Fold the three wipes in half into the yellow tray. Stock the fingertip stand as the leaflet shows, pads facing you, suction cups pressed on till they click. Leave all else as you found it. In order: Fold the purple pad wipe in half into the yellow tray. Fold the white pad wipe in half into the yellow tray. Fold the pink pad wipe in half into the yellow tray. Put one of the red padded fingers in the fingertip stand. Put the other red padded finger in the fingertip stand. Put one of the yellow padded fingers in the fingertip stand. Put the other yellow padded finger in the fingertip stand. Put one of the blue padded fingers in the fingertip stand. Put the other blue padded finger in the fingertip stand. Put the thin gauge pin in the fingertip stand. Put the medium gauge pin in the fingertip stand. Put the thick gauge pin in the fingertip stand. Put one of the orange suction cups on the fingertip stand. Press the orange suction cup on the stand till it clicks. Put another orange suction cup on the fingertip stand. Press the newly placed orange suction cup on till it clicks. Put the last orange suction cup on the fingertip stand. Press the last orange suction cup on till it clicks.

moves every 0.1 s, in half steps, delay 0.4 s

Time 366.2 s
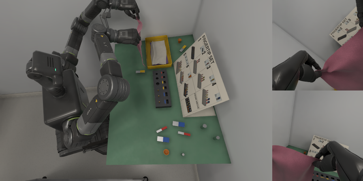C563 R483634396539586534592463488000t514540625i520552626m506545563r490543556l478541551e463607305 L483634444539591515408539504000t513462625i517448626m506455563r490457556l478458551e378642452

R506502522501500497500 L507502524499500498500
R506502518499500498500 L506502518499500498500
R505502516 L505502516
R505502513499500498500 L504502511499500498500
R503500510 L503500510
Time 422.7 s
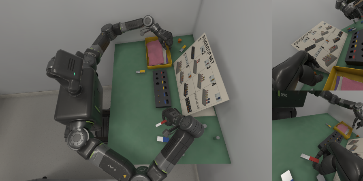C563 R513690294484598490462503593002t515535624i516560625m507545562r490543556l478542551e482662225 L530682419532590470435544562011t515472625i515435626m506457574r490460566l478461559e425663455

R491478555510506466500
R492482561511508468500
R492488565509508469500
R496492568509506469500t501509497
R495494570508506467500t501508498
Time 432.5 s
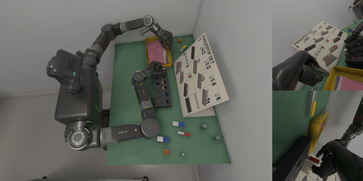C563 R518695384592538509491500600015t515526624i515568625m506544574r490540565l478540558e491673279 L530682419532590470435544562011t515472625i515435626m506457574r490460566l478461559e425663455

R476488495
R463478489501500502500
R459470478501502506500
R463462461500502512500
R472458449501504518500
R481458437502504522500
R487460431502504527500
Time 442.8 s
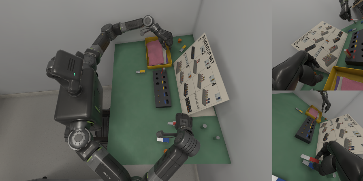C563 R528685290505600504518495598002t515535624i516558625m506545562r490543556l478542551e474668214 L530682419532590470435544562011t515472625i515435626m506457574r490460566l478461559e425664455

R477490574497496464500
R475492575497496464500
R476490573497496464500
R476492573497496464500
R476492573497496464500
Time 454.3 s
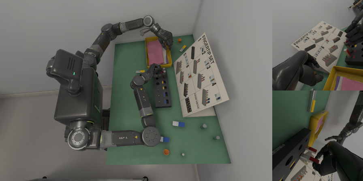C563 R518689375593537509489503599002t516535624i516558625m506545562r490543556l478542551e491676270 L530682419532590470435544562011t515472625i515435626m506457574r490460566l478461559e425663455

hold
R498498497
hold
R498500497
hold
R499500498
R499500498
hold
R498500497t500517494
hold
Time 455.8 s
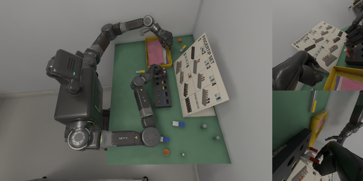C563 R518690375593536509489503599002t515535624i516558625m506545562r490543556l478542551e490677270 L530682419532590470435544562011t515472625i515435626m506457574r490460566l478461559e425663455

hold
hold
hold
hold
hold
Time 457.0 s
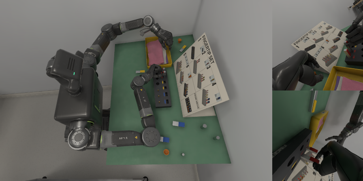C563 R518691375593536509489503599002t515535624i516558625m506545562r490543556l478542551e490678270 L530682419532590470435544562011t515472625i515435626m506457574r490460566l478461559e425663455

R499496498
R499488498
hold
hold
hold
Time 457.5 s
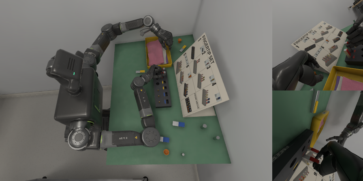C563 R518692375593537509489503599002t515535624i516558625m506545562r490543556l478542551e490679270 L530682419532590470435544562011t515472625i515435626m506457574r490460566l478461559e425663455

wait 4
R497498499
hold
Rt502517494i503482492
R499500498
R499502498
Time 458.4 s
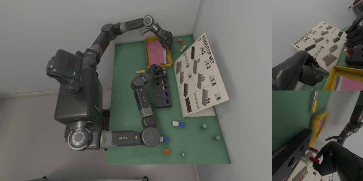C563 R518691375593536509489503599002t515535624i516558625m506545562r490543556l478542551e490678270 L530682419532590470435544562011t515472625i515435626m506457574r490460566l478461559e425663455

R498502497
R498502497
R498504497
R499504498
R499504498
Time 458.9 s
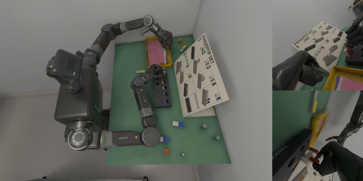C563 R518691375593536509489503599002t515535624i516558625m506545562r490543556l478542551e490678270 L530682419532590470435544562011t515472625i515435626m506457574r490460566l478461559e425663455

R497504499
R497504499
R499504498
R498504497
R498504497
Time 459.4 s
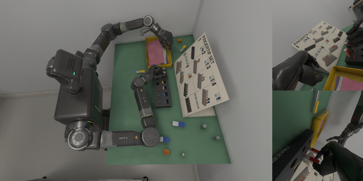C563 R518693375593537509489503599002t516535624i516558625m506545562r490543556l478542551e490679270 L530682419532590470435544562011t515472625i515435626m506457574r490460566l478461559e425663455

R496504498
R499504498
R499504498
R499502498
R499504498
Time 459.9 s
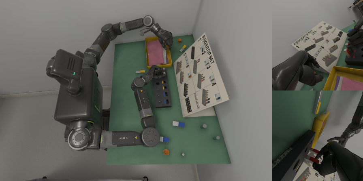C563 R518694375593536509489503599002t516535624i516558625m506545562r490543556l478542551e490680270 L530682419532590470435544562011t515472625i515435626m506457574r490460566l478461559e425663455

R499506498
R499498498
hold
hold
hold
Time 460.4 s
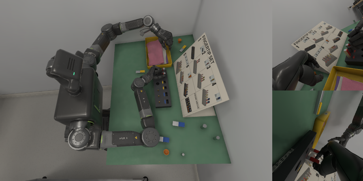C563 R518695375593536509489503599002t515535624i516558625m506545562r490543556l478542551e489681270 L529682419532590470435544562011t515472625i515435626m506457574r490460566l478461559e425663455

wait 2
Rt502515495i502485494
Rt501506498i501494498
Rt500499500i500501500
Rt500499500i500501500
Rt500498500i500501500
Ri500502500
Rt501498500
hold
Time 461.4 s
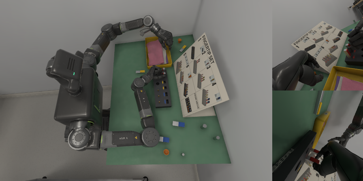C563 R518695375593536509489503599004t515533624i516560625m506545562r490543556l478542551e489681270 L530682419532590470435544562011t515472625i515435626m506457574r490460566l478461559e425663455

Rt500499500m500499503r500499502l500499501
Ri500502500m500500504r500498504l500499503
Rt500499500m500499508r500497504l501498506
R495496496m500500505r500499505l500500504
R490494494i499501500m500501504r500499504l500500502
R483490494m500500502r500500504l500500502
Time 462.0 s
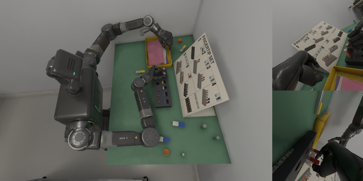C563 R518695375593537509489503599008t515531624i516562625m507545564r490542557l478541551e489681270 L530682419532590470435544562011t515472625i515435626m506457574r490460566l478461559e425663455

R478488494m500500502r500500502
R474488495m500500502r500500502l500500502
R472488496
R475488497m500500502
R479490496
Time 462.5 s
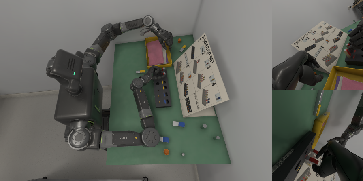C563 R516694374593536509489503599010t515530624i515564625m507544571r490540564l478540557e489681270 L530682419532590470435544562011t515472625i515435626m506457574r490460566l478461559e425663455

R486492497m499499501l501499501
R492496498
R497498499
hold
hold
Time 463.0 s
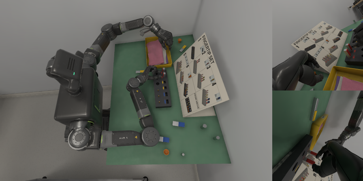C563 R510692374593536509489503599010t515530624i515564625m507544574r490540566l478540559e489681270 L530682419532590470435544562011t515472625i515435626m506457574r490460566l478461559e425663455

Re505484504
Re514456503
Re518430503
Re517418506
Re512414509
Re508416514
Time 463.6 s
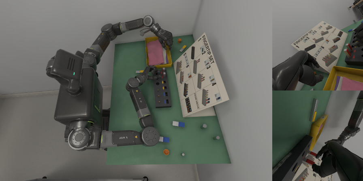C563 R510692374593537509489503599009t515530624i515564625m506544574r490540566l479539559e490680271 L530682419532590470435544562011t515472625i515435626m506457574r490460566l478461559e425663455

Re505414516
Re502434515
hold
hold
hold
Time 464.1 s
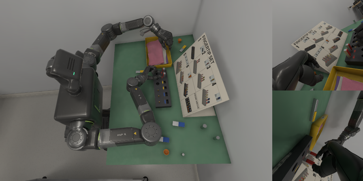C563 R510692374593536509489503599009t515530624i515564625m506544574r490540566l479539559e493662272 L530682419532590470435544562011t515472625i515435626m506457574r490460566l478461559e425663455

R498494497 L496496498t500499500i500501500
R496488486503504505500 L487494494502506503500t500504500i500495500
R496478474509506511500 L476492491504512507500t500506500i500494500
R496470463515508517500 L464490487506520510500
R498464454517510520500 L459490485507522512500
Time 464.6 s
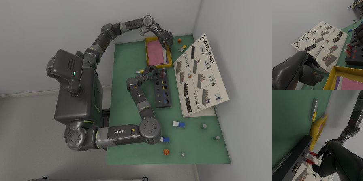C563 R510692374593536509489503599009t515530624i515564625m506544574r490540566l479539559e493653273 L530682419532590470435544562011t515472625i515435626m506457574r490460566l478461559e425663455

R498460450519512524500 L453490484508526514500
R500460446520512525500 L450490483509528515500
R501462443521512527500e494492439 L448492480509528515500
R506468443521514527500i501500500e493494437 L449496477511528514500
R508472444521514527500 L450502474509528515500
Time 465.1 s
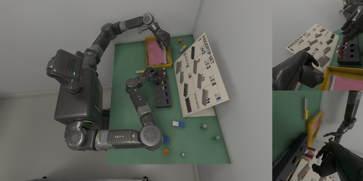C563 R510687366588547507495493600009t515530624i515564625m506544574r490540566l479539559e494653266 L522681417522593470441537572019t514477625i515429626m506457574r490460566l478461559e425662455

R512480446521512527500 L451504473509526515500
R515484447521512527500i499500500 L453508472509524515500
R519488447521514527500 L451510469509526515500
R519490447520514525500 L452514466508526514500
R521492446522512524500 L453514468508526514500
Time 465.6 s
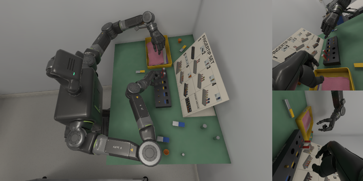C563 R511680354576564508510476597009t515530624i516564625m506544574r490540566l479539559e492652251 L510681412503597475455524586019t514478625i515429626m506457574r490460566l478461559e427661455

R521494446522512524500e475510438 L453514468508524514500e508496498
R523494444521512527500 L453514468508524514500
R521494446521514527500 L453514468508524514500
R520494448520512525500 L455514468508524514500
R521496450520512525500 L458516469507522512500
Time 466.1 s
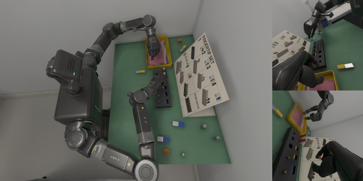C563 R515679341562578514526464590009t515530624i515564625m506544574r490540566l479539559e488656236 L498684405487598483472513595019t514478625i515429626m506457574r490460566l478461559e429661454

R524496451519510524500 L465518472507520512500
R523500453517510520500 L470522476506518510500
R524502455516510519500 L477526481505516509500
R523504461513508518500 L485528483504512507500
R525502464511508514500 L492528486503510505500
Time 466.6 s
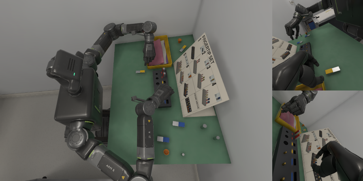C563 R520678329545587522543457579009t515530624i515564625m506544574r490540566l479539559e481658222 L487688398475596493490505599019t514478625i515429626m506457574r490460566l478461559e431661453

R521504469510506513500 L494526490503508505500
R520504472509506511500e484498481 L496524493502506503500
R514504477507504508500 L496518493502504503500
R512502481506504506500 L497514495501504502500
hold
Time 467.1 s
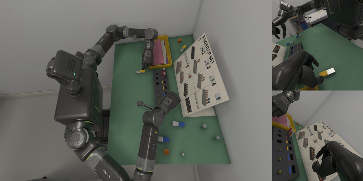C563 R526679320533590530556456570009t515530624i515564625m506544574r490540566l479539559e474660213 L483696394468595500502501600019t514478625i515429626m506457574r490460566l478461559e435664451

R501498495 L499502498
hold
hold
L499500498
L499504498
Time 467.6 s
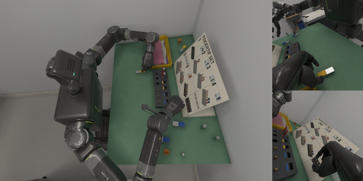C563 R529680316529590533560456567009t515530624i515564625m506544574r490540566l479539559e472660211 L483699394466594502505500600019t514478625i515429626m506457574r490460566l478461559e436666451

L499508498
L498510501
L498512501
L498512501
L499512498
L499510498
L499510498
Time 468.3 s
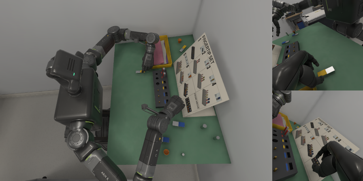C563 R529680316529590532560456567009t515530624i515564625m506544574r490540566l479539559e472660211 L483701394466594502505500600019t514478625i515429626m506457574r490460566l478461559e436666451

L500510500
L498510501
L497510499
L497510499
L499510498
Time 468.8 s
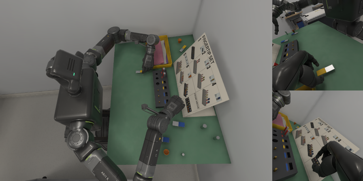C563 R529680316529590532560456567009t515530624i515564625m506544574r490540566l479539559e472660211 L483704394466594502505500600019t514478625i515429626m506457574r490460566l478461559e436667450

L499510498
L499508498
L497506499
hold
L497500499
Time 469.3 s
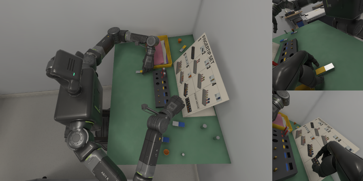C563 R529680316529590532560456567009t515530624i515564625m506544574r490540566l479539559e472660211 L483707394466594502505500600019t514478625i515429626m506457574r490460566l478461559e435668450

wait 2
L499498498t501492500i500506500
hold
Lt500492499i500507499
Lt500493499i501507499
hold
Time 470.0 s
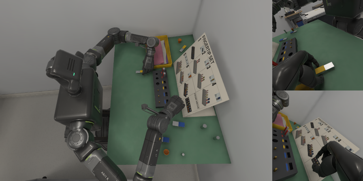C563 R529680316529590532560456567009t515530624i515564625m506544574r490540566l479539559e472660211 L483709394466594502505500600019t514478625i515429626m506457574r490460566l478461559e435669450

Lt500499499i500502499
Lt500494498i500506498m500500499r500500499l501500499
Lt501489497i501511497m500500497r500500497l501500497
Lt501488497i502512497
Lt501488496m500500497r500500497l501500497
Lt501487496i502512496m500500497r500500497
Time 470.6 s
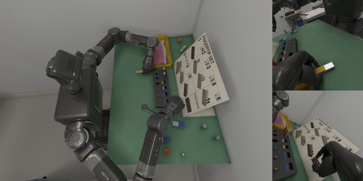C563 R529680316529590532560456567009t515530624i515564625m506544574r490540566l479539559e472660211 L483709394466594502505500600007t515469624i515437625m506457574r490460566l478461559e435669450

Lm500500497l501499498
Lm500500497r500500497l500500498
hold
Lm500500497r500499497l500500498
hold
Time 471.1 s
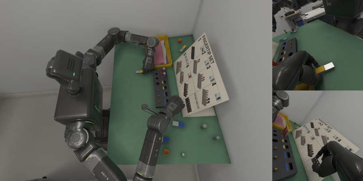C563 R529680316529590532560456567009t515530624i515564625m506544574r490540566l479539559e472660211 L483709394466594502505500600005t515468624i516438625m507457570r490460562l479461555e435669450

Lm500500497l500499499
Lm500499498r499499499l500499499
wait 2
L497482499m500499499r500499499l500499499
L495464499
L495446499e502476503
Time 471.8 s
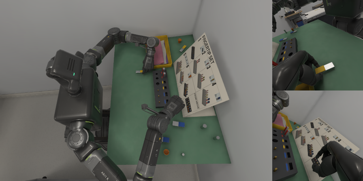C563 R529680316529590532560456567009t515530624i515564625m506544574r490540566l479539559e472660211 L483709394466594502505500600006t515468624i516438625m507456563r490459557l479460552e435669450

L493440497500500496500
L497440490498500485500
L499444482499498475500
L500454477499498468500
L502464476500498465500
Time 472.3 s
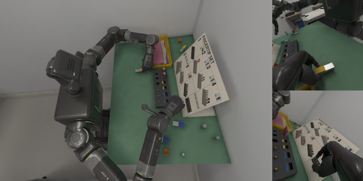C563 R529680316529590532560456567009t515530624i515564625m506544574r490540566l479539559e472660211 L482702394466594502505500600006t515468624i516438625m507455562r490458556l478459551e435667451

L503470477499498463500
L505472476497498464500
L505472476497498464500
L506474475497498464500
L506476475499498463500
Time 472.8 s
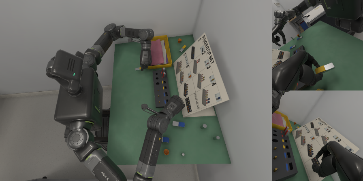C563 R529680316529590532560456567009t515530624i515564625m506544574r490540566l479539559e472660211 L484692389489599501504499600006t515468624i516438625m507455562r490458556l478459551e432662453

L508480474500500465500
L511482475498500466500
L512484474497498464500
L515486475497498464500
L515490475499498463500
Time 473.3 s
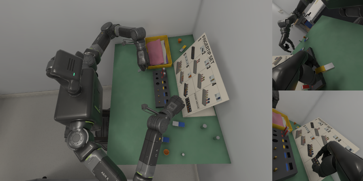C563 R529680316529590532560456567009t515530624i515564625m506544574r490540566l479539559e472660211 L487686384519598500502499600006t515468624i516438625m507455562r490458556l478459551e426660455

L520492474499498463500
L521494473497498464500t502488496r500499499e491498501
L524498474498498466500
L526500473500498465500
L526502473499498463500
